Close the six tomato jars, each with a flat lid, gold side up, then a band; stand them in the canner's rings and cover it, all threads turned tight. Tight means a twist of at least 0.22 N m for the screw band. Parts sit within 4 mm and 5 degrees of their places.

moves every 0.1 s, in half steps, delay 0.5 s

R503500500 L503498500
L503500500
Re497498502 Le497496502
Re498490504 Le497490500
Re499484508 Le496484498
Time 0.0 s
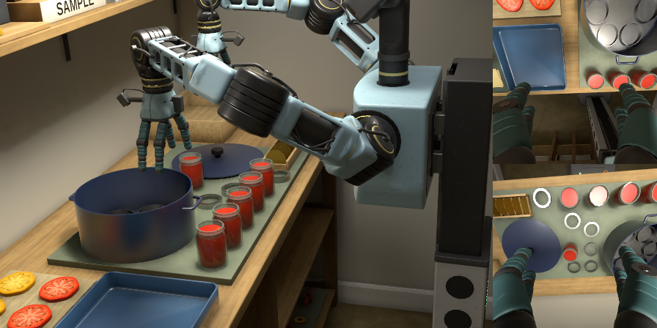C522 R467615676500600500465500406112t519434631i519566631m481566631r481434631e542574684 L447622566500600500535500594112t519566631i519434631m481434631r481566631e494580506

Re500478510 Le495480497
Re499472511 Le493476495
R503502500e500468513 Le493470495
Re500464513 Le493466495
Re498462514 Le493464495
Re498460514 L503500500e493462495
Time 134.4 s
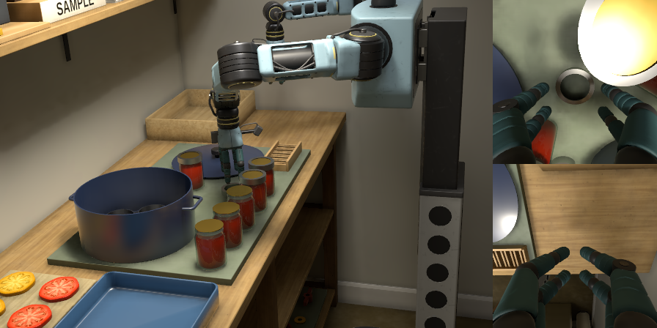C522 R513646798500600500531500595012t519486631i519514631m481514631r481486631e590588800 L475685676501600500515499401067t519542631i519459631m481458631r481542631e487592610

hold
Lt500494500i500506500m500506500r500494500
Lt500488500i500512500m500512500r500488500
Lt500488500i500512500m500512500r500488500
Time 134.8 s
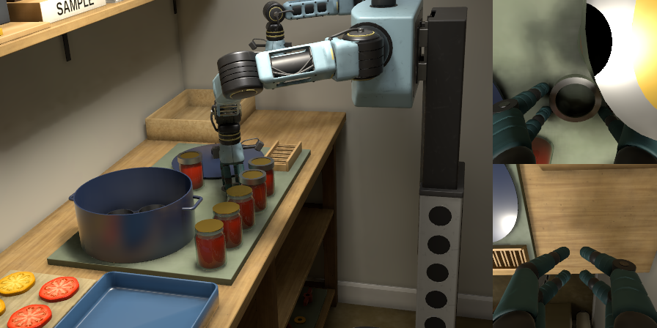C522 R513647798500600500531500595012t519486631i519514631m481514631r481486631e590588800 L475690676500600500515500401067t519542631i519459631m481458631r481542631e487595611

Lt500499500i500503500m500503500r500497500
Lt500490498i500518497m500519497r500483497
Lt500479495i500534490m500534490r500468491
Lt500473492i500541485m500542485r500459485
Lr500460486
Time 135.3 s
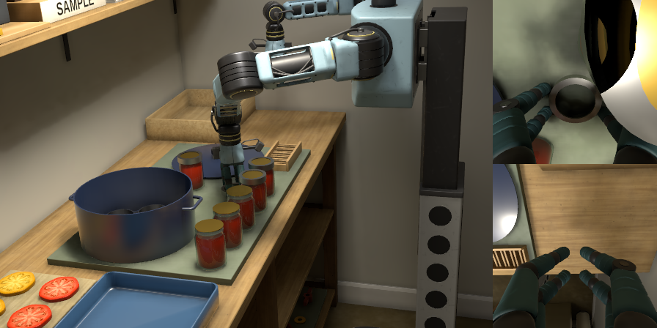C522 R513647798500600500531500595012t519486631i519514631m481514631r481486631e590588800 L475690676500600500515500401056t519536631i519463631m481463631r481536631e487595611

Li500539486
hold
L502492496
L502466496
L500430497
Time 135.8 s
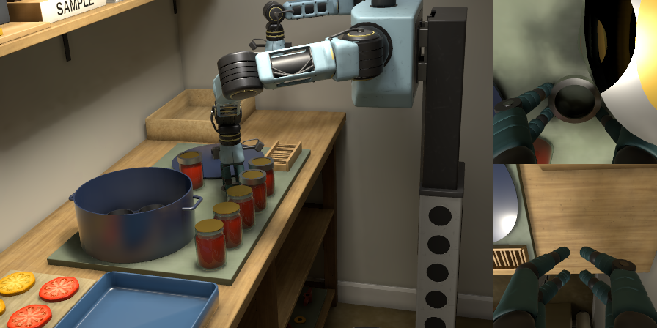C522 R513647798500600500531500595012t519486631i519514631m481514631r481486631e590588800 L475690676500600500515500401052t520534630i519466631m481464631r481535631e487595611

Re496502501 L502388499e503442475
L502358496500496500500e506428469
L504344486500480500500e513420459
L504346473500458500500
L507384454500424500500
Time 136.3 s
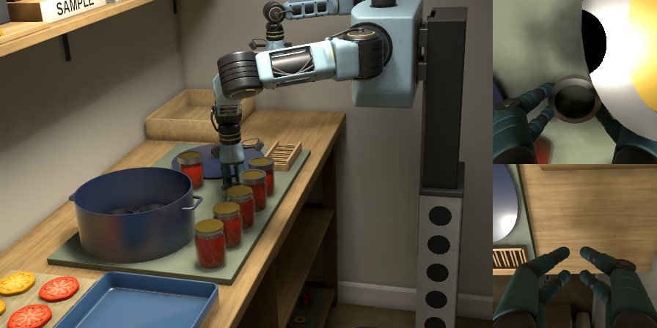C522 R513647798500600500531500595012t519486631i519514631m481514631r481486631e590588800 L475686676500600500515500401052t520534630i519466631m481464631r481535631e487593610

L507428435499394498500
L509470421499374498500e528486429
L509494419499366498500e529494431
L511504417499364498500e532496434
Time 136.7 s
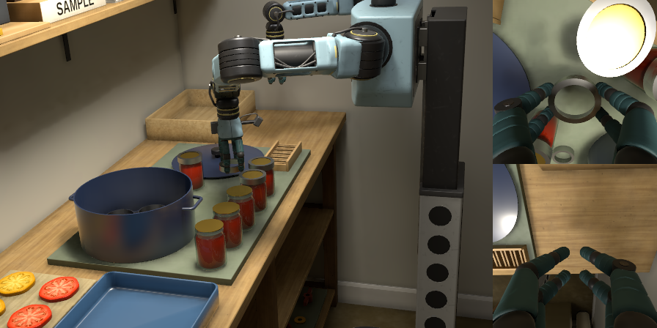C522 R513647798500600500531500595012t519486631i519514631m481514631r481486631e590589800 L475666675500600501520501402052t520534630i519466631m481464631r481535631e489581603

L509506419500362500500
L509506419500362500500
L509506419500362500500
L511508417499362498500e544518437
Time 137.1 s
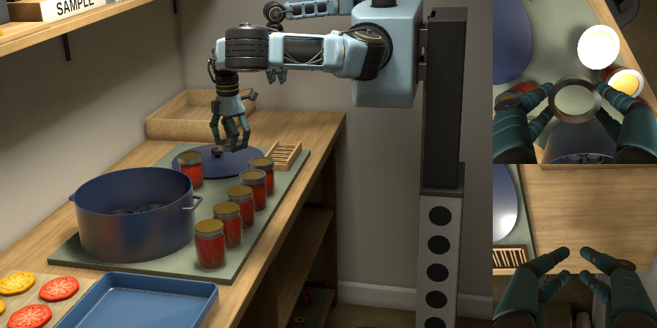C522 R513646798500600500531500595012t519486631i519514631m481514631r481486631e590589800 L476654665499600500570501429052t520534630i519466631m481464631r481535631e493577591

L511508417499362498500e548516439
L512508419500362500500e554516439
L511506420500362500500
L512506422500362500500t498476494i501539486m501541485r501461486
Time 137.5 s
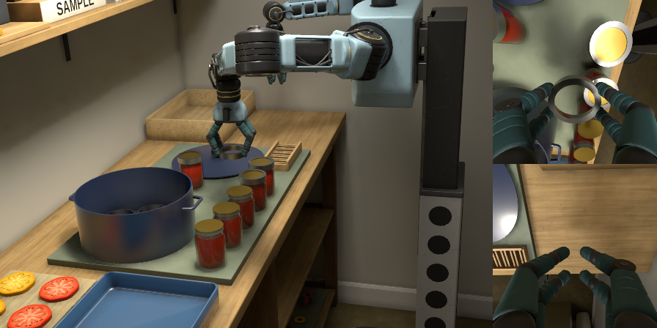C522 R513647798500600500531500595012t519486631i519514631m481514631r481486631e590588800 L477655652499600500600501499052t520534630i519465631m481464631r481535631e500579580

L510506423499366498500i501539486m501541485r501461486
L509506431499384498500i501539486m501541485r501461486
L506506444499408498500i501539486m501541485r501461486
L505502465498442501500i501539486m501541485r501461486
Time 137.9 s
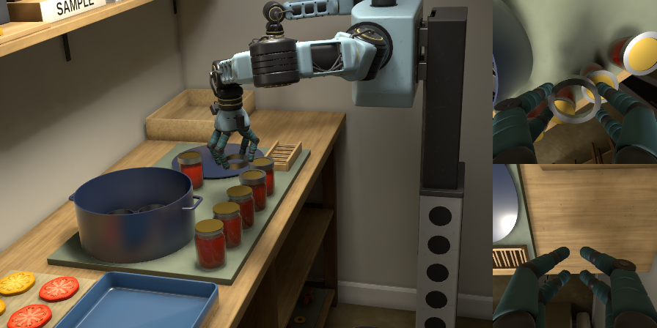C522 R513647798500600500531500595012t519486631i519514631m481514631r481486631e589589800 L479656637500600500565500576052t520534630i519465631m481464631r481535631e509582569

L504500482498470501500i501539486m501541485r501461486
Li501539486m501541485r501461486
Li501539486m501541485r501461486
Li501539486m501541485r501461486
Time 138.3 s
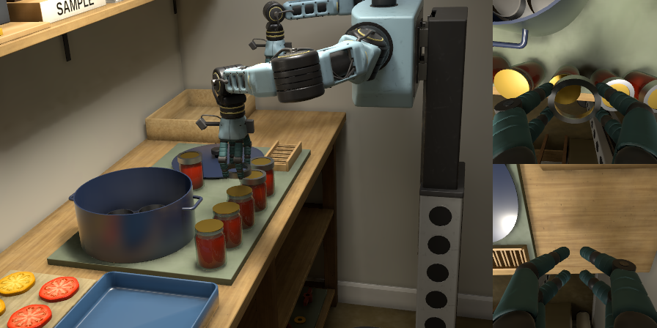C522 R513646798500600500531500595012t519486631i519514631m481514631r481486631e589589800 L480657626500600501502499600052t519534630i519466631m481464631r481535631e519587561

Li501539486m501541485r501461486
L503512500t499470490i501547479m501549478r501453479
L502532503499500498500t499468489i501549477m501550476r501451477
L502548503i501549476m501551475r501451476
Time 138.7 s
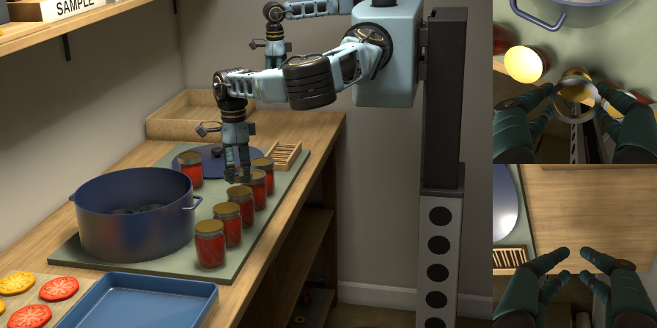C522 R513646798500600500531500595012t519486631i519514631m481514631r481486631e589589800 L480657624500600500489500599052t519534630i519466631m481464631r481535631e521588560

L502556503499500498500i501549476m501551475r501451476
L501550502i501549476m501551475r501451476
L503540500i501549476m501551475r501451476
L502526499500524500500i501549476m501551475r501451476
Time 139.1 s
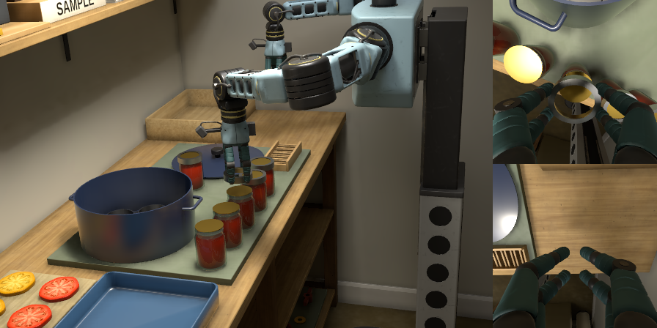C522 R513646798500600500531500595012t519486631i519514631m481514631r481486631e589589800 L481659624500600500489500599051t520533630i519466631m481464631r481534631e520588560

L503514500500568500500i502549476m502550475r502451476
L504512499500610500500i502549476m502550476r502451476
L504512499500634500500i502549476m502550476r502451476
L505514496500642500500i502549476m502550476r502451476
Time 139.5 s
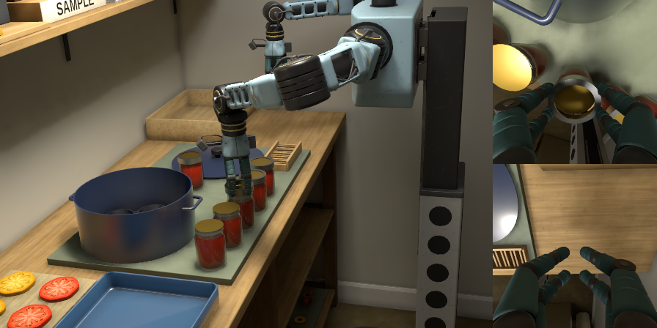C522 R513646798500600500531500595012t519486631i519514631m481514631r481486631e589589800 L480668624501600499489501599050t520533630i519466631m481464631r481534631e517588562

L505514496499644498500i502549476m502550476r502451476
L505514496499646498500
L505514496499646498500
L505514496500646500500
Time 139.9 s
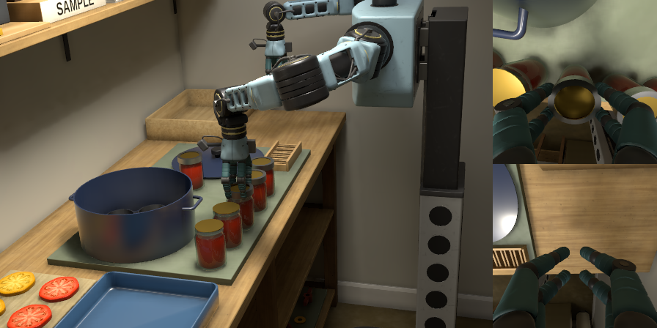C522 R513646798500600500531500595012t519486631i519514631m481514631r481486631e589588800 L480668625500600499536501593050t520532630i519466631m481464631r481534631e516589562

L503514495500646500500
L503514495500646500500
L503514495499646498500e499500498
L503514495499646498500
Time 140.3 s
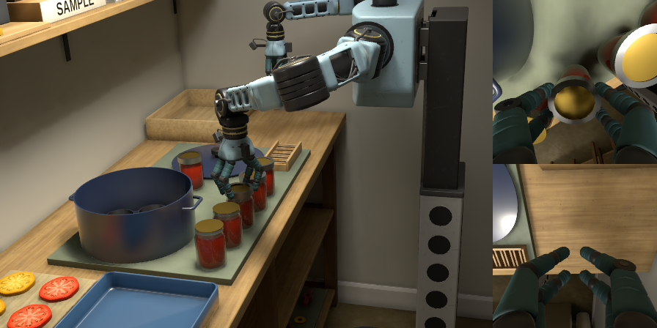C522 R513647798500600500531500595012t519486631i519514631m481514631r481486631e589589800 L481668625500600498592501538050t520532630i519466631m481464631r481534631e516589562

L502514496499646498500
L502514496502646499500
L502514496502646499500
L501514494500646500500
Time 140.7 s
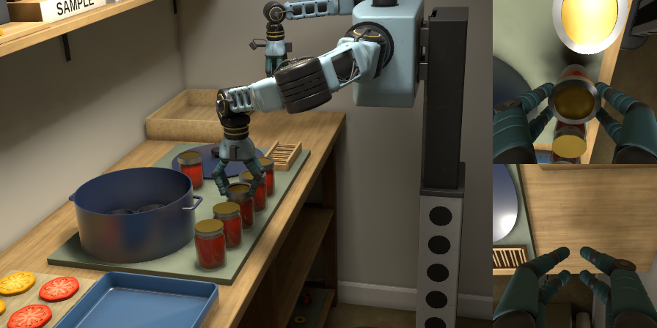C522 R513646798500600500531500595012t519486631i519514631m481514631r481486631e589588800 L481669625498600499587501450050t520532630i519466631m481464631r481534631e517590562

L502514496500646500500
L502514496499646498500
L502514496499646498500
L500514497499646498500
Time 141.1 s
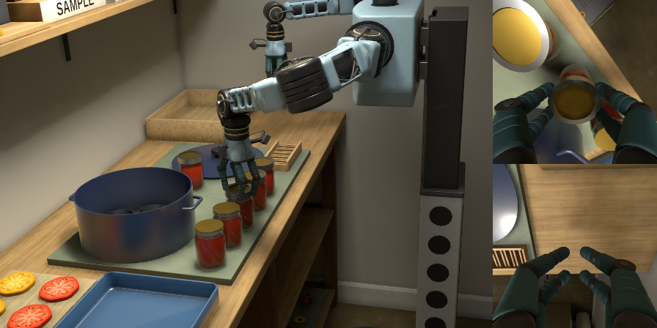C522 R513646798500600500531500595012t519486631i519514631m481514631r481486631e589588800 L481669625498600500533501406050t520532630i519466631m481464631r481534631e518590561

L500514497500646500500
Re500502500 L500514497500646500500e494496505
L500514497500646500500e491496505
L502514499499646498500e488496504
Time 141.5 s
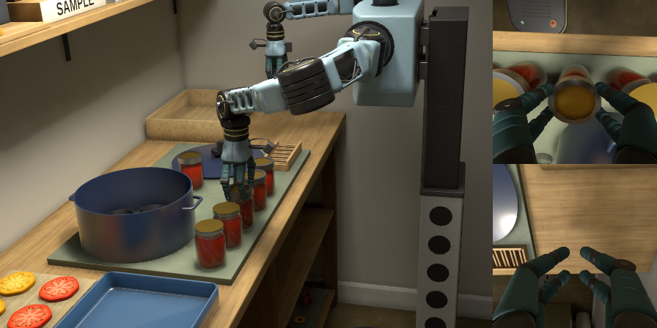C522 R513646798500600500531500595012t519486631i519514631m481514631r481486631e589588800 L481669624499600501454501411050t520532630i519466631m481464631r481534631e518590561

L502514499499646498500e491498505
Re502494499 L502512499500646500500e491500505
L502510499500646500500e492500503
L503508498500622500500e494500502
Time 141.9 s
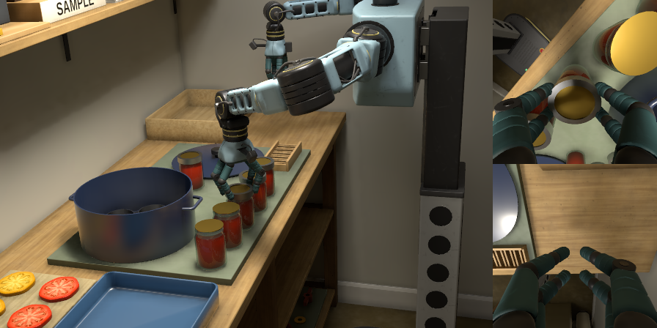C522 R513646798500600500531500595012t519486631i519514631m481514631r481486631e589588800 L481669624500600502404501473050t520532630i519466631m481464631r481534631e518590561

L503508498500578500500e494500502
Le496500501
hold
L503508498500504500500
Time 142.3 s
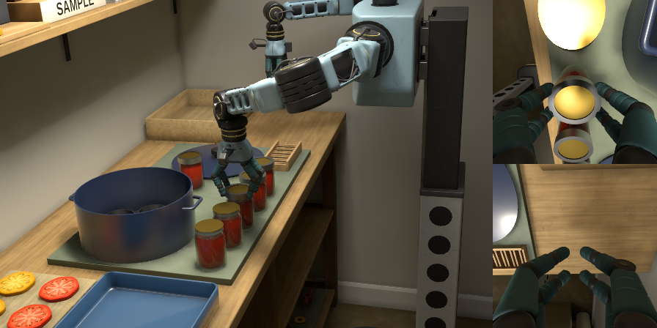C522 R513646798500600500531500595012t519486631i519514631m481514631r481486631e589588800 L480669624501600501414501552050t520532630i519466631m481464631r481534631e517589562

hold
hold
L503504498t499476493i500539485m500540485r500461485
L506502498t499492499i500514498m500515498r500486498
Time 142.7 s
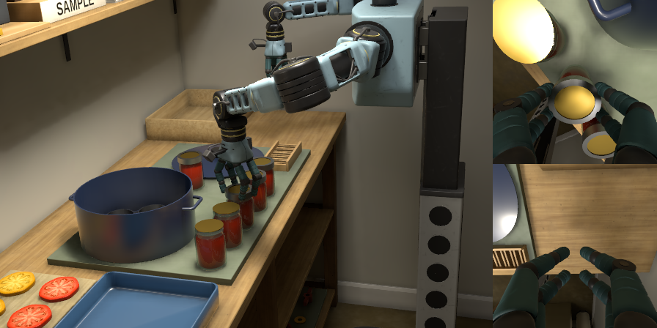C522 R513646798500600500531500595012t519486631i519514631m481514631r481486631e589588800 L480669624501600500436501577050t520532630i519466631m481465631r481534631e517589562

Lt500501500i500499500m500499500r500501500
L504500499500494500500t500503500i500497500m500497500r500503500
L503494498500456500500t500504500i500495500m500495500r500504500
L503488498500414500500
L503486498500382500500m500497500r500502500
L503488498500368500500m500499500
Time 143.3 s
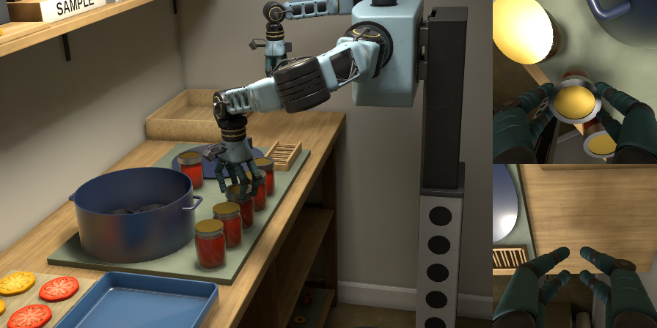C522 R513646798500600500531500595012t519486631i519514631m481514631r481486631e589588800 L480669624502600500437501577053t521534630i519465631m481464631r481536631e517589562

L502490499500362500500t499501500
L502494499500360500500m500501500
Re497502500 L503496500500360500500t499501501e498496501
L503498500500362500500t499501501
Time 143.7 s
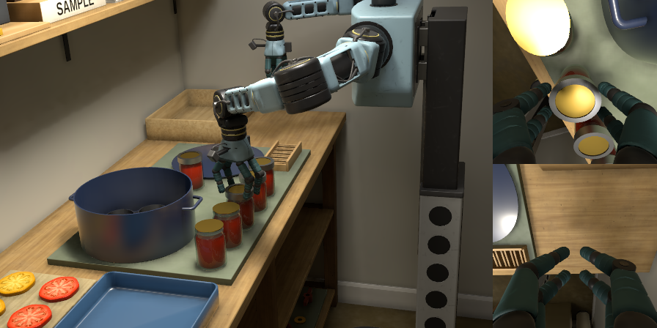C522 R513646798500600500531500595012t519486631i519514631m481514631r481486631e589588800 L481668624501600501409501541061t521538630i519461631m481459631r481540631e518590561

L502498499500362500500t499501501
L502500499500362500500
L502502499500360500500
L502504499500360500500
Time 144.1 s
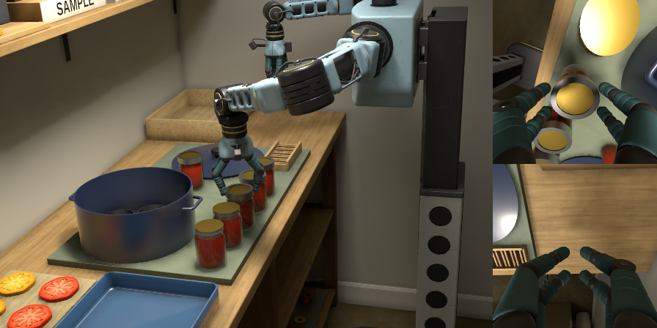C522 R513646798500600500531500595012t519486631i519514631m481514631r481486631e589588800 L481667624500600501403501474062t520539630i519461631m481459631r481540631e519590561

L502504499500360500500
L502506499500362500500
L502510499501362502500
L503514500501368502500
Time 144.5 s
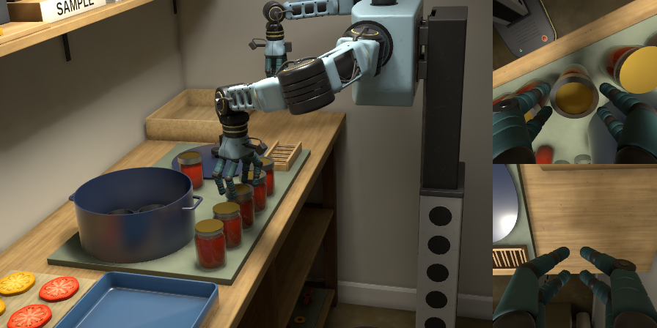C522 R513646798500600500531500595012t519486631i519514631m481514631r481486631e589588800 L481667624499600501450500414063t519540631i519461631m481460631r481540631e519590561

L503512500501404502500
hold
L502502499500480500500
hold
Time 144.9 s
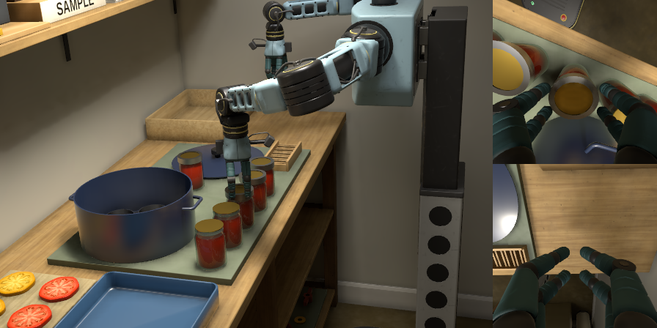C522 R513646798500600500531500595012t519486631i519514631m481514631r481486631e589588800 L481668624499600500535500406063t519540631i519460631m481460631r481540631e519591561

hold
hold
Lt500488500i500512500m500512500r500488500
Lt500491499i500514499m500513499r500486499
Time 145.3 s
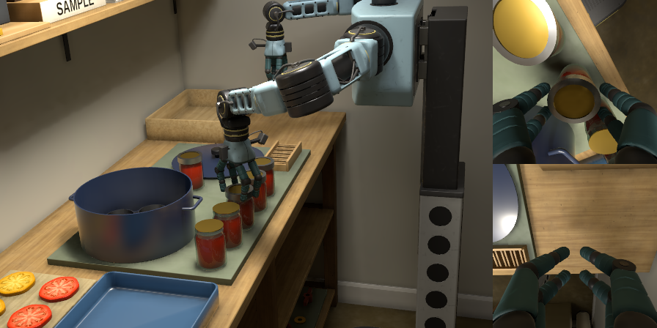C522 R513646798500600500531500595012t519486631i519514631m481514631r481486631e589588800 L481669624498600500563501422063t519540631i519460631m481460631r481540631e518591561

Lt500496500i500501500m500501500r500496500
Lt500491498i500513498m500513498r500488498
Lt500477495i500534491m500534491r500468491
Lt500465488i500551478m500551478r500452479
Lt500464487i500553475m500553475r500450476
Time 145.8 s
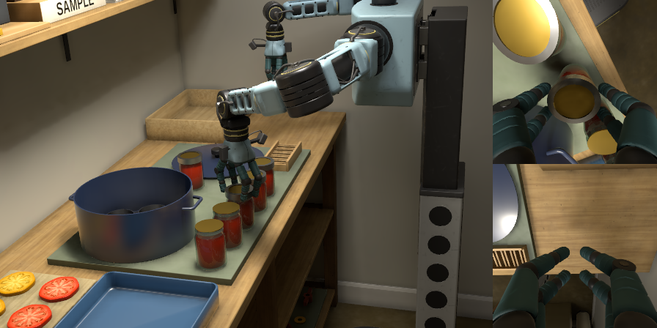C522 R513646798500600500531500595012t519486631i519514631m481514631r481486631e589588800 L481669624499600500563501422056t519535631i519463631m481463631r481535631e518591561

hold
L502502499500526500500
L502506499500570500500
L502510499500612500500
L502514499499636498500
L502518499499646498500
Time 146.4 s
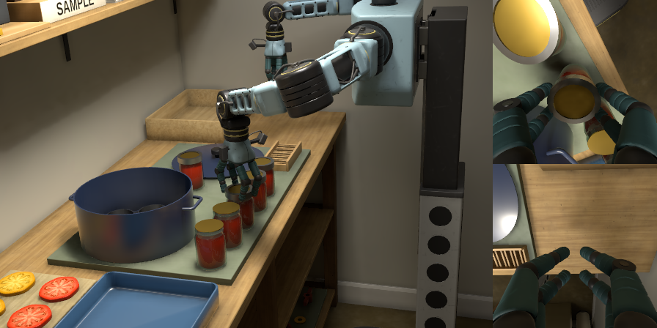C522 R513646798500600500531500595012t519486631i519514631m481514631r481486631e589588800 L481669624498600500563501422053t520533630i519464631m481464631r481533631e518591561

L502522499499650498500
L503522498499650498500
L503522498499650498500e491498502
L503522498499650498500
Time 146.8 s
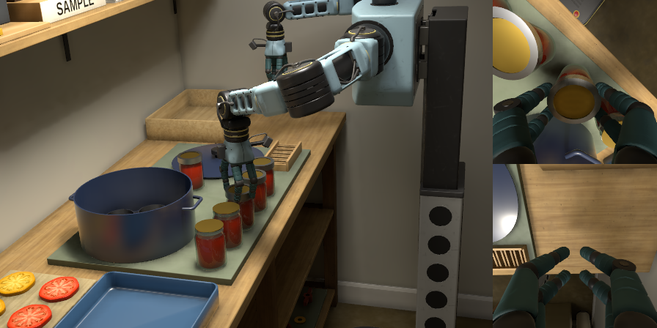C522 R513646798500600500531500595012t519486631i519514631m481514631r481486631e589588800 L481670624498600501519501402053t520533630i519464631m481464631r481533631e518591561

L503522498499650498500
L505522496499650498500
L503522495499650498500
L503522495500650500500
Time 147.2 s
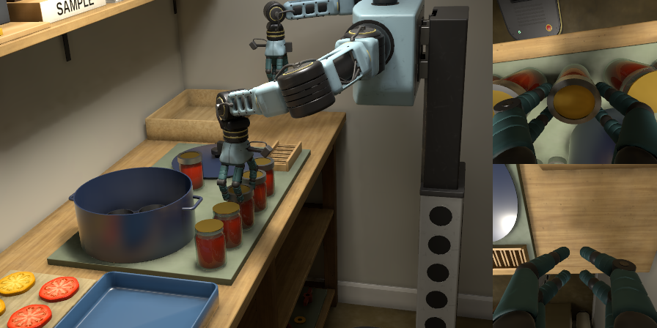C522 R513647798500600500531500595012t519486631i519514631m481514631r481486631e589588800 L480670625499600501440501420053t520533630i519465631m481465631r481533631e518592561

L503520495500650500500
L503520495500626500500
L502520493500582500500e492498503
L501520494
